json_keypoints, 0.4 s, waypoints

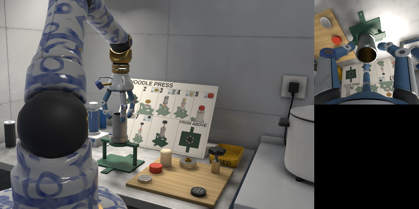R 574 175 956, 0 0 -100, 75 66 0, 61, tips 0 -39 146, 33 19 146, -34 19 147. Base. Camera -317 -340 1202, 90 38 -19, 40 -92 4
{"arm": {"points": [574.0, 175.6, 1076.2, 543.7, 148.2, 956.3, 604.5, 202.1, 956.1], "thumb": [0.0, -39.0, 146.0], "index": [33.3, 19.1, 146.4], "middle": [-33.5, 19.2, 146.7]}, "base": [0.0, 0.0, 0.000]}

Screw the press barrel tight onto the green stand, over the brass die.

{"arm": {"points": [574.5, 176.0, 1075.6, 558.5, 154.3, 955.7, 589.9, 197.1, 955.5], "thumb": [0.0, -29.8, 146.6], "index": [24.7, 14.1, 146.4], "middle": [-24.3, 14.2, 146.7]}, "base": [0.1, 0.0, 0.000]}
